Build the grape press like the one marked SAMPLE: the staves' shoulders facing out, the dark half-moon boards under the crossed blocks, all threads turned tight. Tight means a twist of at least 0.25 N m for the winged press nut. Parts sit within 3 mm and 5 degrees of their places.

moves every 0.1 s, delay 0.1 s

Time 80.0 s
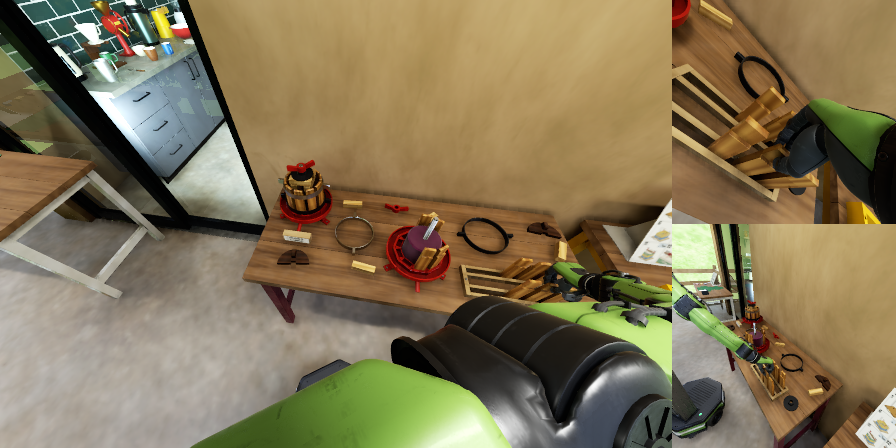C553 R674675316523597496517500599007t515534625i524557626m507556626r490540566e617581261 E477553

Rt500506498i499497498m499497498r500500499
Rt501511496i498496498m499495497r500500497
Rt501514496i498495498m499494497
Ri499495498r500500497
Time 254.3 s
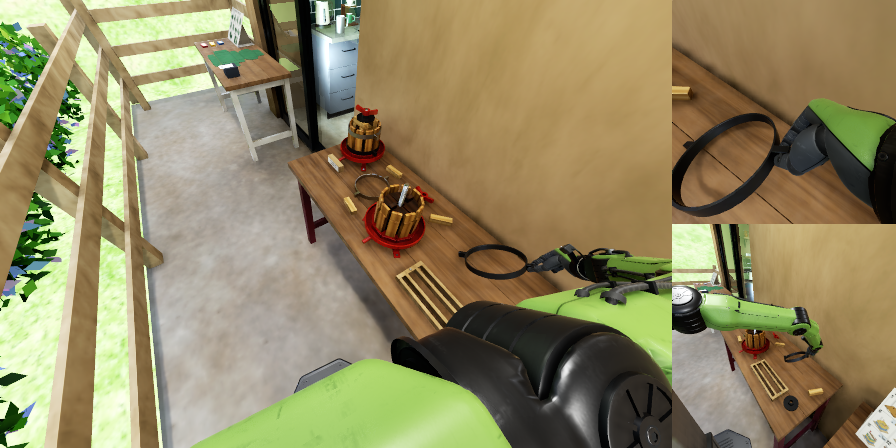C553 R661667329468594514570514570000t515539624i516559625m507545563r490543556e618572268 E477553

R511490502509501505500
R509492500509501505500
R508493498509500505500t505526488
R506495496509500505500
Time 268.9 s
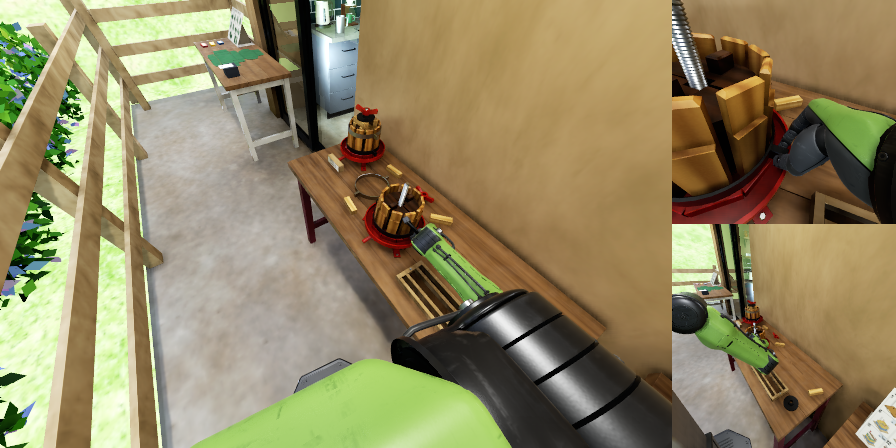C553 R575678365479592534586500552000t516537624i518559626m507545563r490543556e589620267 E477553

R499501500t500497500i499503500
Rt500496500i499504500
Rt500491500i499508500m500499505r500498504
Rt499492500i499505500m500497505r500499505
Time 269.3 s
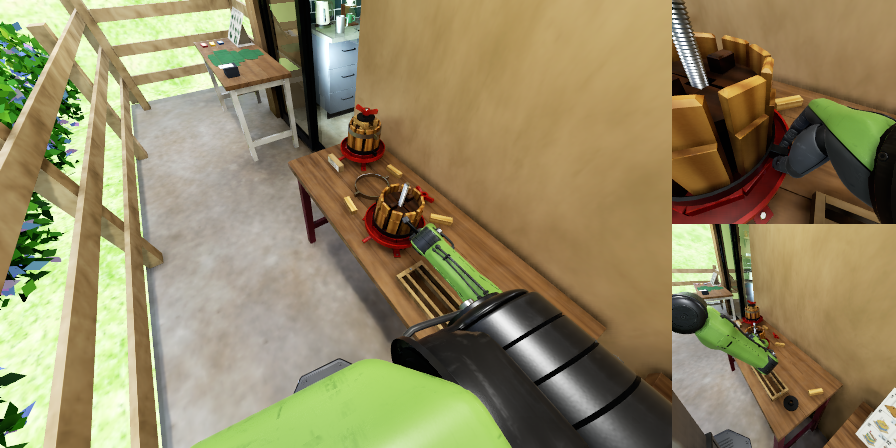C553 R575678365479592534586501552006t516533624i516563626m507545563r490543556e589620267 E477553

Rt499495500m500499509r500500506
Rr500499506
Rr500499505
Rm500500502
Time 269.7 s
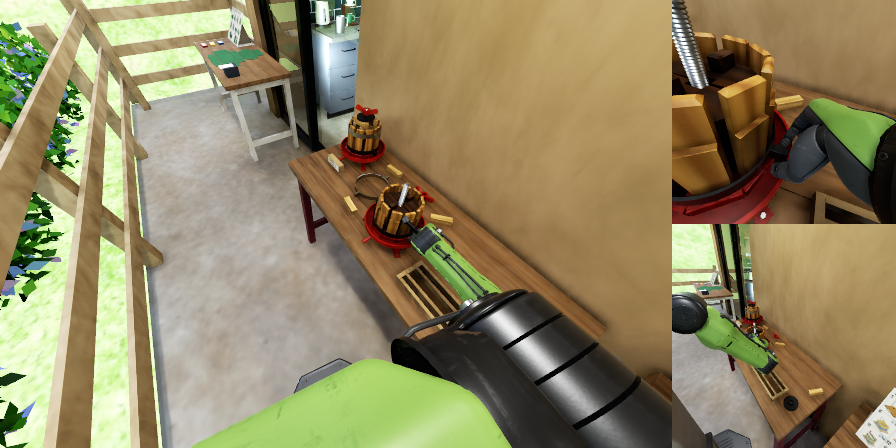C553 R575678365479592534586501552014t515526624i516567626m507543572r490541563e589620267 E477553

Rm500501502
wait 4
R500500500
hold
hold
R500490500501500499500
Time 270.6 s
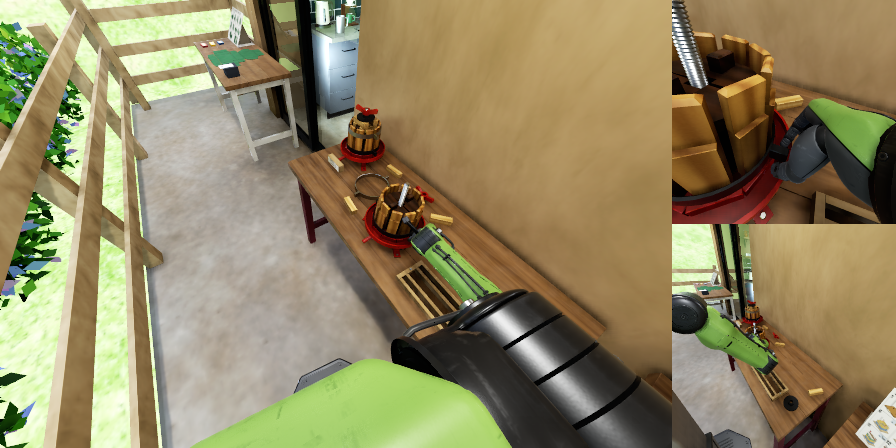C553 R575678365479592534586501552014t515526624i516567626m507544574r490541566e589620267 E477553

R499480500501501498500
R500473498502502498500
R500471496502503498500t500498500i499502500
R500466491503507499500
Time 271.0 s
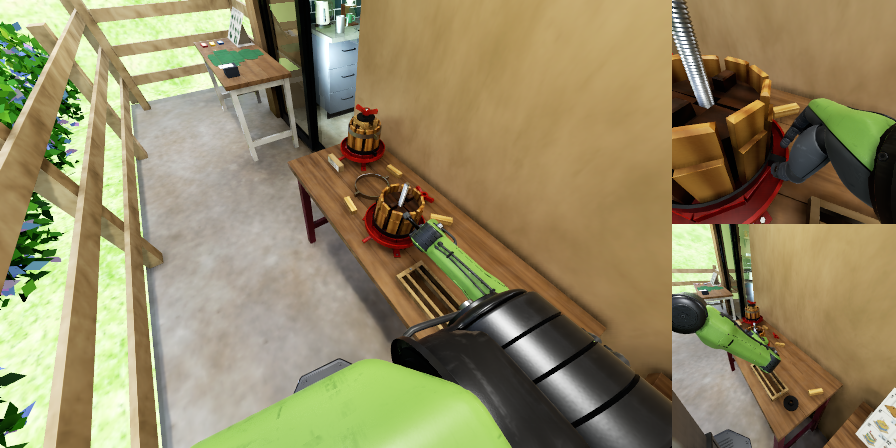C553 R575669364482591537587497549014t515526624i515568626m507544574r490541566e593616267 E477553

R499460486504512500500
R499455479505516501500
R498453474506518501500
R499454470507518500500
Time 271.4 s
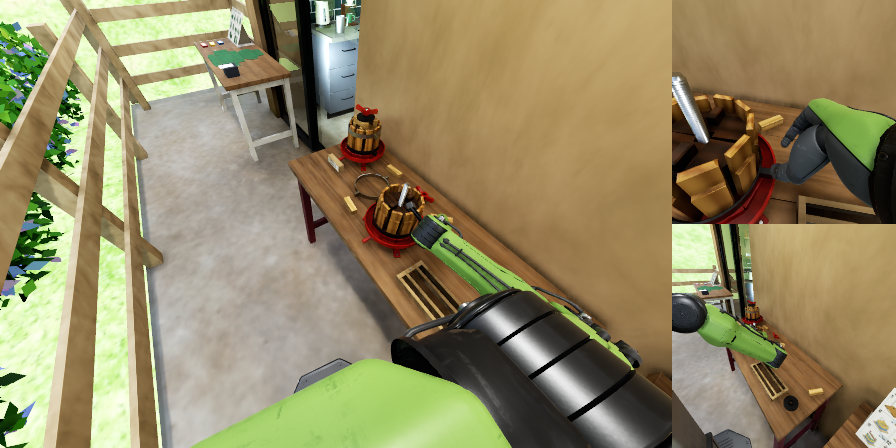C553 R575651357490588546595495530017t515525624i515569626m507544574r490541566e600609267 E477553

R499455469507517500500
R499460469507515500500
R499465471507513500500
R500473476506510500500
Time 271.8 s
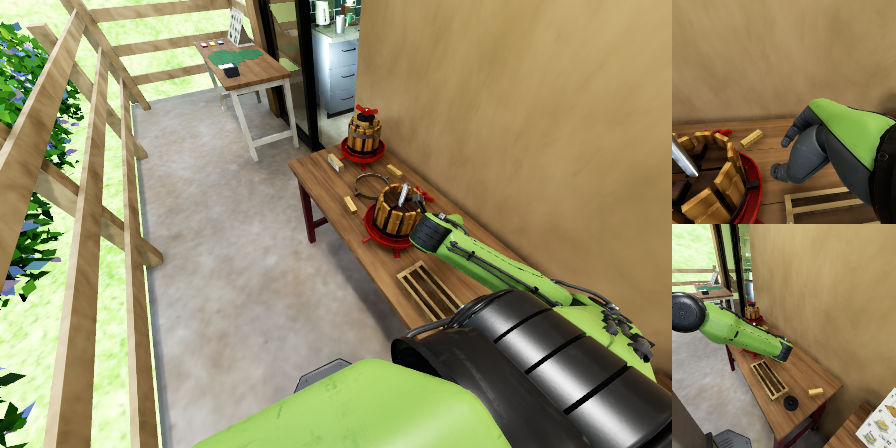C553 R575634345501583556599493509017t515524624i515569626m507544574r490541566e605602268 E477553

R501480483504507499500
R501490491502504499500
hold
R500500500
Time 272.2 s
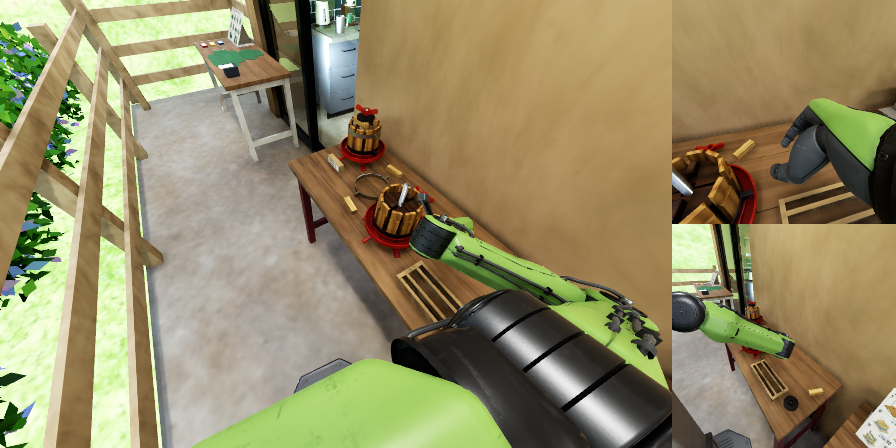C553 R575628340505581559600492502017t515524624i515569626m507544574r490541566e607599269 E477553

R500500500500500500500
hold
B501500501
B510500509
B525500522
R498501503 B538501538
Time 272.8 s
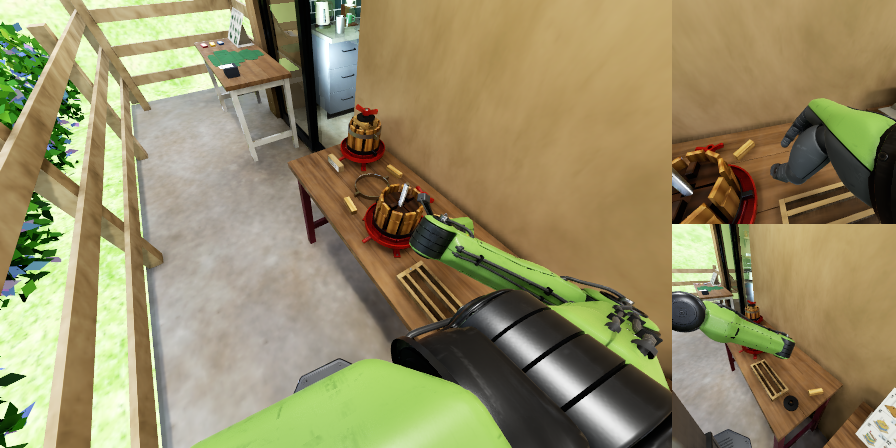C553 R575628341505580560600493502017t515524624i515569626m507544574r490541566e605599273 E477553

B542502549
B536502544
B521502529
B511501513
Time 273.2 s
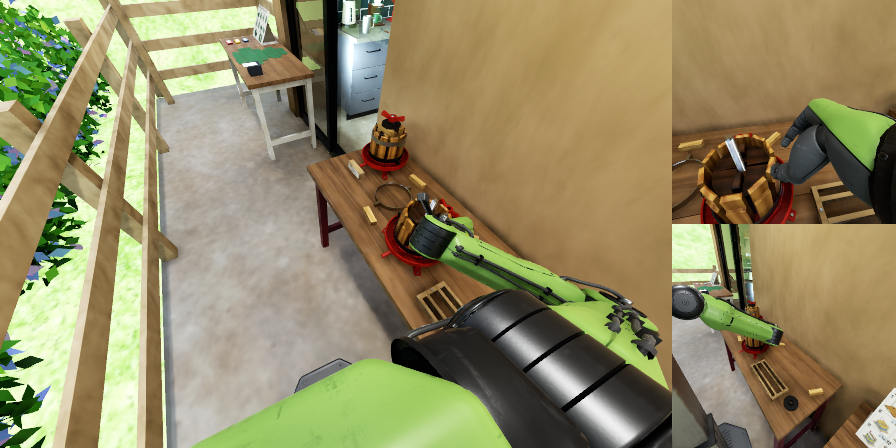C554 R576629339505581558600492502017t515524624i515569626m507544574r490541566e607599268 E477553

B513501500
R502499496 B525501493
B538501494
B549501495
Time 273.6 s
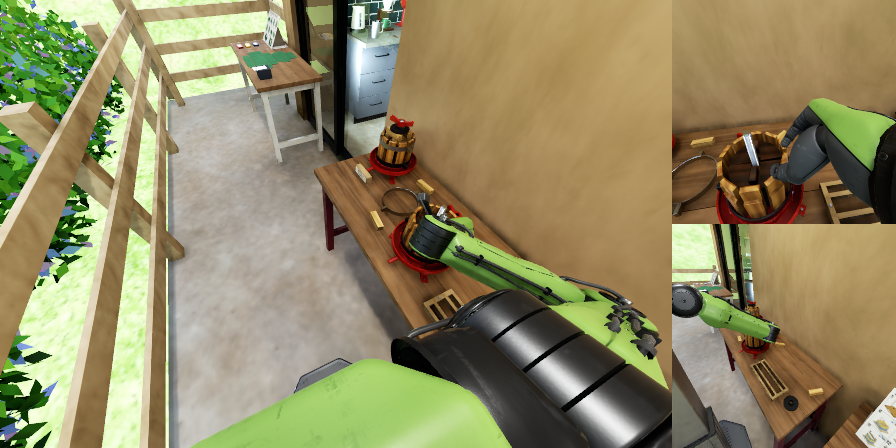C553 R575628341504580560600493502017t515524624i515569626m507544574r490541566e605600273 E477553

B558501492
B564501490
B567501487
B568500487
